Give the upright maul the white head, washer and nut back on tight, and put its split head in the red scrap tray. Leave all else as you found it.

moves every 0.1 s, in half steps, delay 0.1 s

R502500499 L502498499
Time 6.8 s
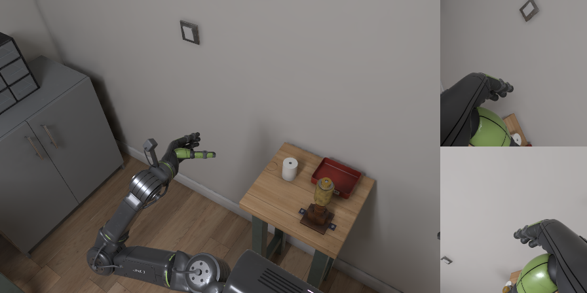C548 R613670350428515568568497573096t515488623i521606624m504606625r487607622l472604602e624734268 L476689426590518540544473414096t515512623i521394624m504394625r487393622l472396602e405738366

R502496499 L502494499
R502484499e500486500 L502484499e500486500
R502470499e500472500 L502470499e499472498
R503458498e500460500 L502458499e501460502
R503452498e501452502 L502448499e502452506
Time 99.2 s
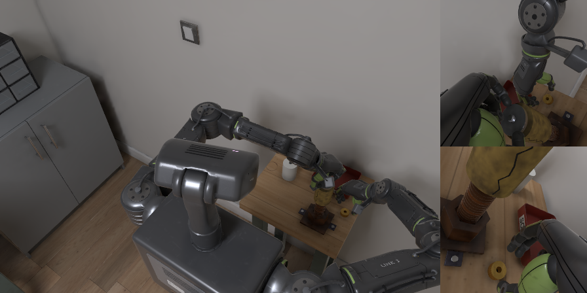C548 R592771421500600500449500586043t515518624i524576625m506576625r490540566l478539560e607687336 L568731418500600500411500454024t516481607i516427608m506457570r490460561l479460556e479685446

L496474501e501480498
L498480501
hold
Lt500498499
L496496499t500497499i501504499m500499499r500499499
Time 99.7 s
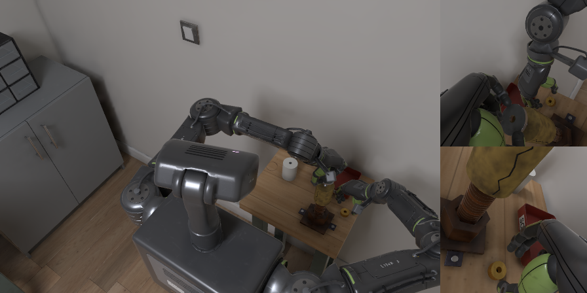C548 R592771421500600500449500586043t515518624i524576625m506576625r490540566l478539560e607687336 L568725418500600500411500454024t516481607i516427608m506457568r490459560l479460554e479681446

Ll500500499
R498496499t500496500i500505500m500505500 L494496502i501505499m500499498r499499498
R498484494 L486498508l500499498
R501470487t500496500 L472496519m500500498
R504448478i500501500m500501500e505468474 L451494533r500500499
R507428473e505456465 L436494546
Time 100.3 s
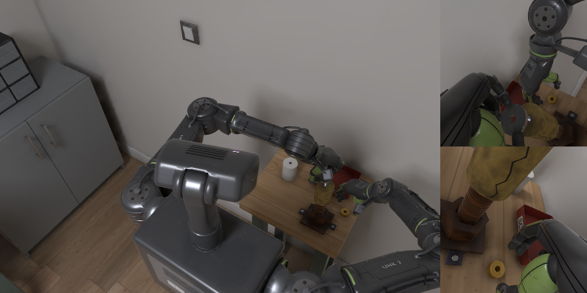C548 R593768420500600500449500586051t515514624i524580625m506580625r490540566l478539560e608686334 L565725420500600500411500454024t517481607i517427608m506455565r490458558l478459553e476681447

R508416469 L430504552
R510414462498496501500 L430520552
R512414457500492500500 L441544542498500501500
R513420452500486500500e500478450 L454564534
R515426452498482501500 L460580528i500504499
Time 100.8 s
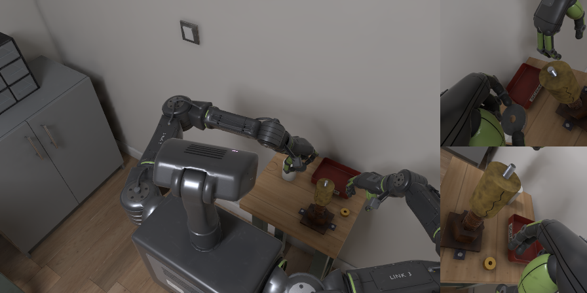C548 R596746411500600501447500585052t515513624i524580625m506581625r490540566l478539560e609676320 L548730433500600500411500454024t517481607i517427608m506456565r490458558l478459552e456686454

R517430449498478501500 L465588525t499498499i500503499m500500501r500500501l501501501
R517430449500478500500 L473592520m500500502e469544501
R517432449500478500500e495488470 L477594515r500500502l500501502e476544497
R515436452498478499500 L486596508m500500502e488552493
R512442457498480499500 L493596504e497552490
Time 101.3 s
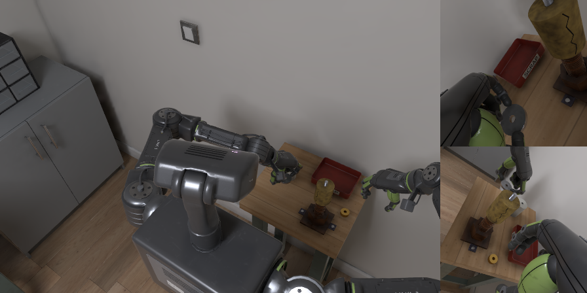C548 R601727397500600501431499573052t515513624i524580625m506581625r490540566l478539560e608672308 L540755440500600500411500454024t516480607i516427608m506456566r490458559l479460553e445699455

R508458469498486501500 L496592501e503550489
R505472482500490500500 L498578501e503544489
R502486491 L498558499t500498499l501500500e504534491
R497494497 L498540499i501504499e504524493
R496496499 L498528501m500500499
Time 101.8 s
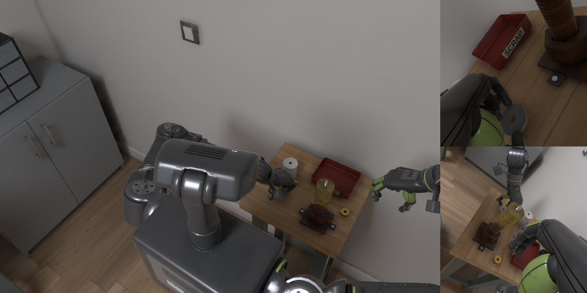C548 R604717390500600501423500563052t515513624i524580625m506581625r490540566l478539560e607671304 L539778440499600500411499454024t516480607i516427608m506456567r490458560l478460554e445711452

L498520499i500503499
L498512499i500503499m500501500
L498506501t500499499i500502499m500500501
L498502501t500499500i500501500
Lt500501500i500499500m500499500
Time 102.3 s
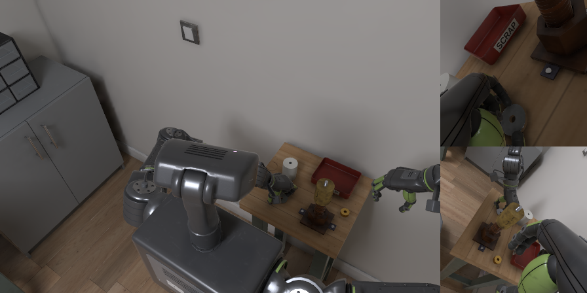C548 R604717390500600501423500564052t515513624i524580625m506581625r490540566l478539560e607670304 L539784440500600500411500454024t516480607i516427608m506456567r490458560l479460554e446715451

Lt498503500i500497500
Lt498504500i500496500
Lt500502500m500501501r500500501l500500501
Lt501501500i500498500m500501504r500501503l500501502
L498492499m500501505r500502503l500501504
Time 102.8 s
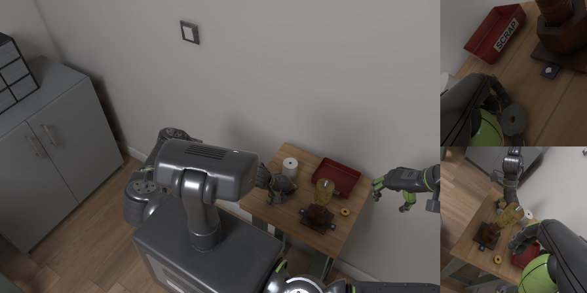C548 R604717390500600500423500564052t515513624i524580625m506581625r490540566l478539560e607670304 L539784440500600500411500454029t515484607i516423608m506456568r490458560l478460555e446715451

L498484499m500500505r500502503l501501503
L498470501r500501503l500500502
L498460501m500500502l500500502
L498460499
L498466499r500500501
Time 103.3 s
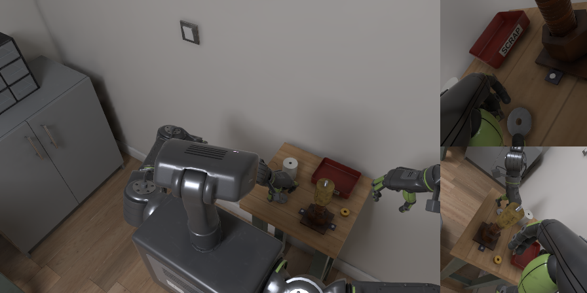C548 R604717390500600500423500564052t515513624i524580625m506581625r490540566l478539560e607670304 L539778440500600500411500454029t516484607i516422608m506456574r490460565l478461559e445711452

L498480499
L498492499
hold
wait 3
R494496500
hold
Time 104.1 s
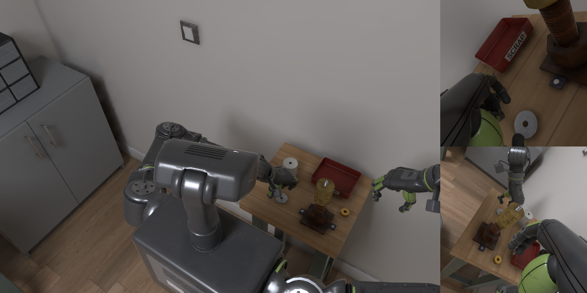C548 R604717390500600500423500564052t515513624i524580625m506581625r490540566l478539560e607670304 L539774440500600500411500454029t516484607i516422608m506457574r490460566l478461560e445710453

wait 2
Lt501501501i499499502m500500501
Lt502505508i500493510m500499512
Lt502513515i502483516m499486534
Lt500522515i506477513m499456547
Lt498523508i505483506m500442537
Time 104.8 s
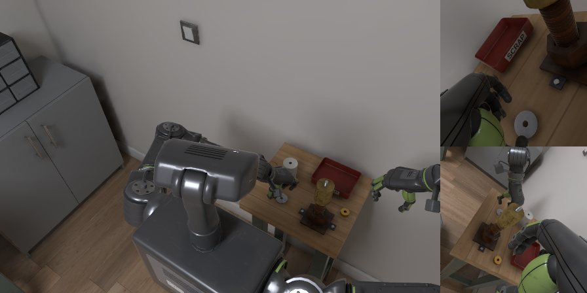C548 R603717390500600501423500564052t515513624i524580625m506581625r490540566l478539560e607670304 L539774440500600500411500454040t518489615i516414619m506456588r490460566l478461560e445710453

Lt500515502i505493502m501458517
Lt498507499i503496500m501474502
hold
hold
L498488499496496495500t499489501i501512501m500512500
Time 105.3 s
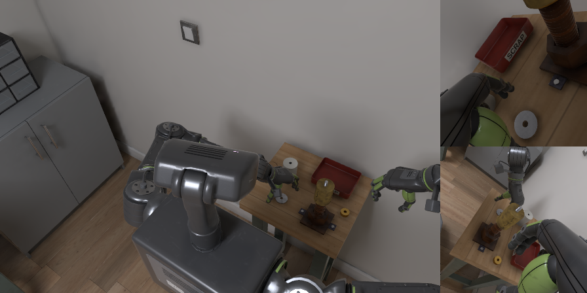C548 R603717390500600500423500564052t515513624i524580625m506581625r490540566l478539560e607670304 L539774440500600500411500454096t515512623i523394624m506395625r490460566l478461560e445710453

L498476499493490490500m500512500e488496501
L497460497487482485500t500492501i500510500m500511500e480492504
L499446496482478480500t500495500
L498438494481474476500t500495501m500502500l501500499
L498434494478470473500t500497500l501500500
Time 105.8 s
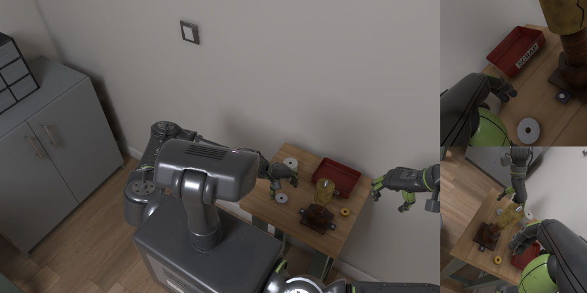C548 R603717390500600500423500564052t515513624i524580625m506581625r490540566l478539560e607671304 L540766439511599491418504443079t515501624i524407625m506407625r490460566l478461560e441709453

L498432494478470473500
L500434492478470473500
L504436484478470473500e489506497
L510440476478470473500e501508498
L518442468478470473500
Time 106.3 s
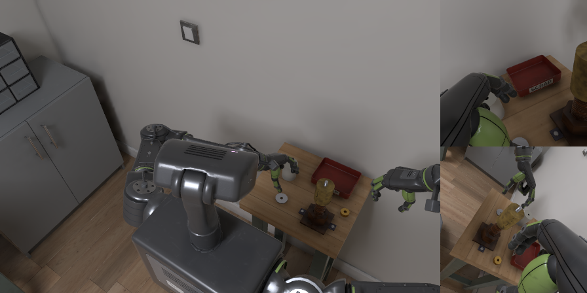C548 R603717390500600500423500564052t515513624i524580625m506581625r490540566l478539560e607670304 L541748436540589479439509421076t515498624i524407625m506408625r490460566l479461560e434711452

L523446458478472473500i500501500
L528450454478472475500t500495500i500503500m500503500r500499499l500500499
L531456456481474476500t501500500i500501500m501500500r500499500l499500500
L534472461486480481500t500495500i500503500m500503500l500500499
L539490468490488488500t500501500i500501500m501500500r500500501l500500501
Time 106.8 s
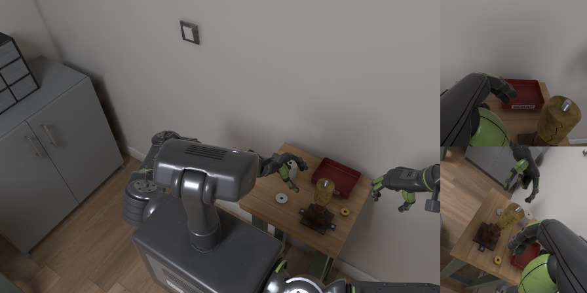C548 R603717390500600500423500564052t515513624i524580625m506581625r490540566l478539560e607670304 L550733426566571477465503406072t515496624i523409625m506409625r490460565l479461559e444718450

L541504478494494495500e551512487
L541516484e544508487
L540520486e540510486
L536518487m499500500e533512486
L526512490e524508491
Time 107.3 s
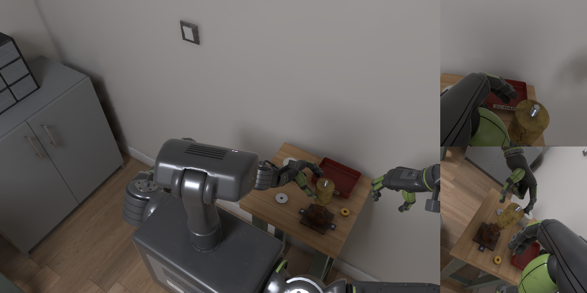C548 R603717390500600500423500564052t515513624i524580625m506581625r490540566l478539560e607670304 L562735420571567478471500404072t515497624i523410625m507410625r490460566l478461560e458723446

L515506494
L505502496
hold
hold
hold
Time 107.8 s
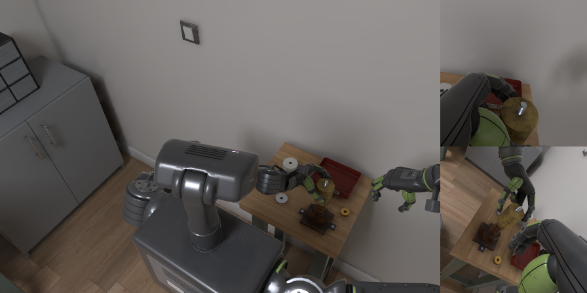C548 R603717390500600501423500564052t515513624i524580625m506581625r490540566l478539560e607670304 L566737418571567478471500404072t515497624i523410625m506410625r490460566l478461560e462724444

L496500501t500498500i500502500m500501500
L494500502t500492500i500505500m500504500r500500498l501500498
L494500502t500490500i500511500m500511500r500501500l501500500
Lt500489500i500512500m500512500r500500501
Lt500489500i500512500m500512500r500500501l500500501
Lt500490500i500505500
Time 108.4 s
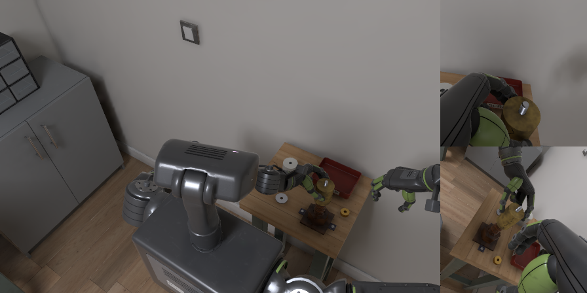C548 R603717390500600500423500564052t515513624i524580625m506581625r490540566l478539560e607670304 L566738419571567478471500404053t515487625i523420625m506419625r490460566l479461560e461724444

Lt500499500i500501500m500501500
Lt501490498i499505499m500504498r500500498l500500498
Lt501482496i499509498m500508497r500500497
Lt501479496i499511498m500510497r500500497l501500497
L498492499t501478496i499512498m500511497r500500497
L498484499r500500497l501499497
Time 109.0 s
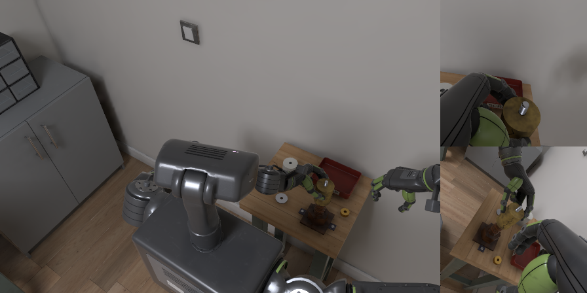C548 R603717390500600500423500564052t515513624i524580625m506581625r490540566l478539560e607670304 L566738419571567478471500404047t515485624i523423625m506423625r490460564l479461558e461724444

L498468499t502478496r500500497
L496454499m500511498r500500497l500500498
L496440499r500500497l500500498e515468510
L496428499e520460511
L498428499t503478496r500499498l500499498e520458511
